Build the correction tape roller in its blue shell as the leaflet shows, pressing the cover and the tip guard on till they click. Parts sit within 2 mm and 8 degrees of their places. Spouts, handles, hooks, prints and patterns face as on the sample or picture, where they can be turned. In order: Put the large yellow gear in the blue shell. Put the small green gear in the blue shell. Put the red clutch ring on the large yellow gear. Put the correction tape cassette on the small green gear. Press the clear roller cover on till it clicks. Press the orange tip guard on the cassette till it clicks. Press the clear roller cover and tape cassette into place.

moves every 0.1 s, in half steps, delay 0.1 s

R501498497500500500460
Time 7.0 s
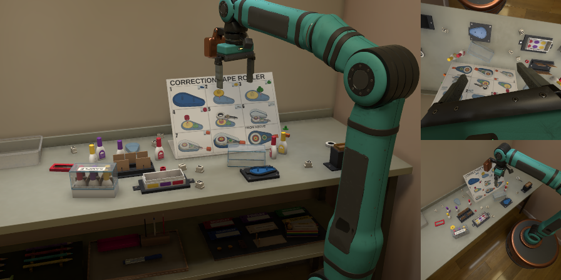C522 R520593595500600500419500441110

R494500496500500500460
R482504495500500500460
R458514491500500500460
R434524486500498500463
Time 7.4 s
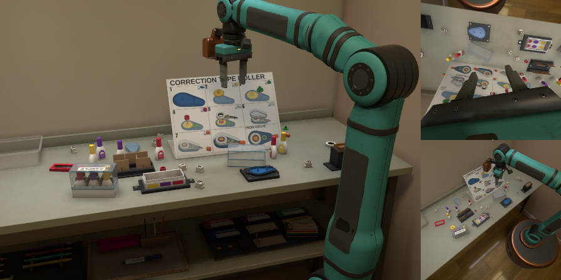C522 R517594594500600500419500441052

R410534482
R398538479500496500500
R392540477501496502500
R391540478501494502500
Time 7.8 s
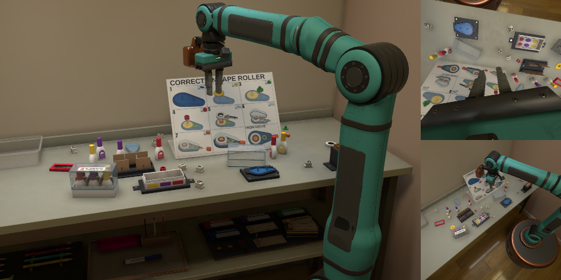C522 R500601591501600500420501439025

R392540477
R391542478498496501500
R391540478498496501500
R391540478501494502500
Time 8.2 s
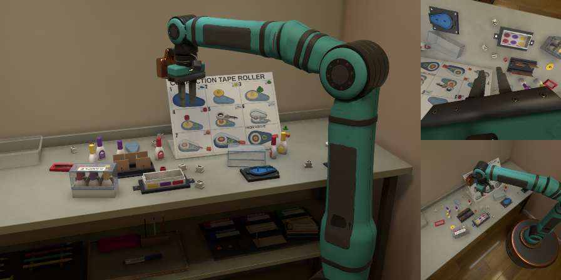C522 R479609587501600500422501437025

R391540478501494502500
R392540477
R391542480499496503500
R391540480499496503500
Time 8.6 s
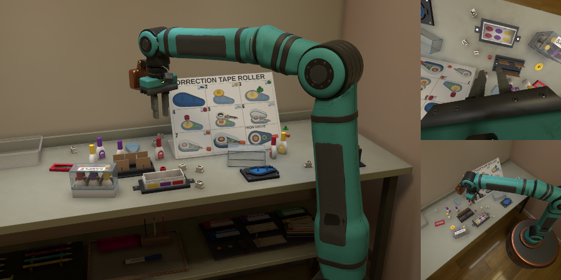C522 R458617584501600500424501435025

R391540480500496500500
R391540480500496500500
R392542477500494500500
R393540479499494503500
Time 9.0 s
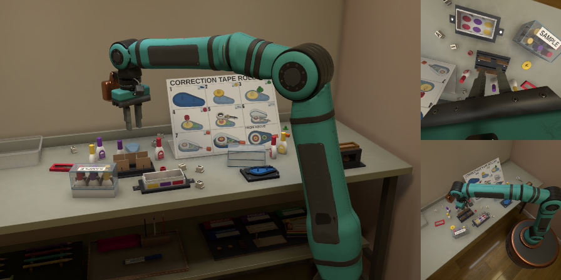C522 R437625580501600500426501432025

R393540479
R394542481499496503500
R394542481501496502500
R393544479500494500500
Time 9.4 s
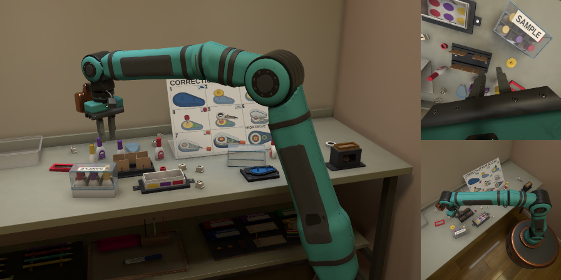C522 R416633576500600500429500430025

R400546480
R408548483
R435542488
R465536492
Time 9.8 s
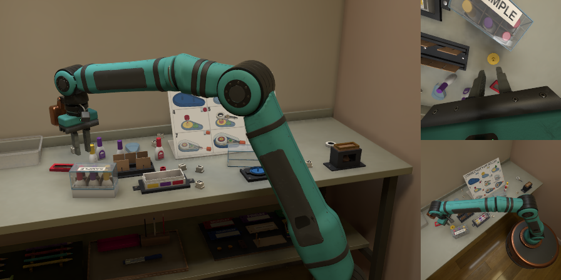C522 R397643573501600500430501428025

R492522497
R502508499
hold
hold
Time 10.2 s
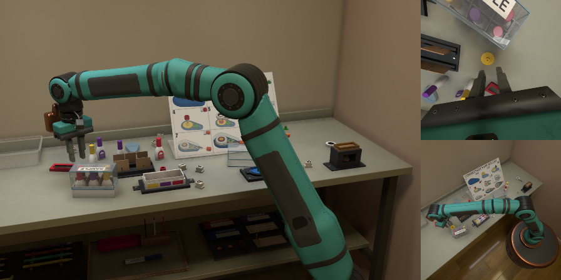C522 R394647572501600500430500428025

hold
hold
R504496500
R506494499
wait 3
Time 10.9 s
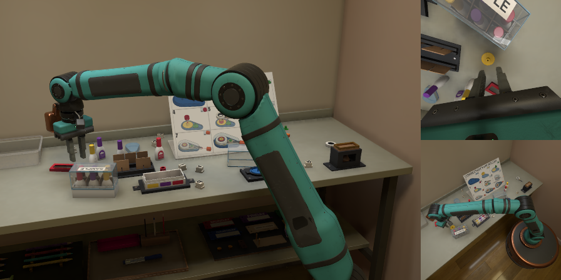C522 R395647572500600500430500428025

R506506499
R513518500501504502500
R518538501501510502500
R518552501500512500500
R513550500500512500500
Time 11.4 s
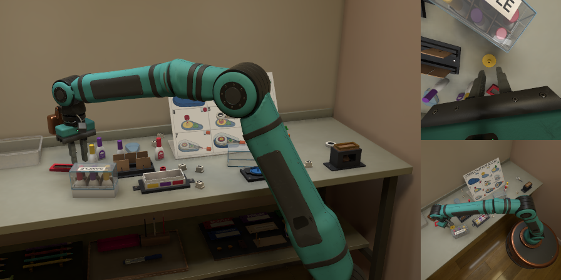C522 R396651572500600500428500430025

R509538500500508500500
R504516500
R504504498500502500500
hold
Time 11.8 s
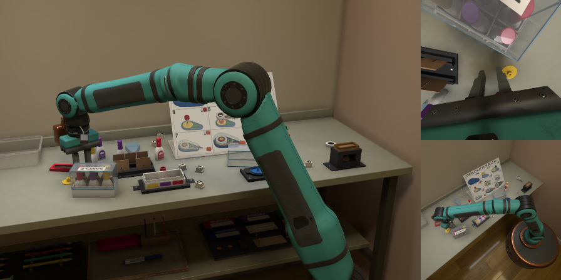C522 R398659572500600500424500435025

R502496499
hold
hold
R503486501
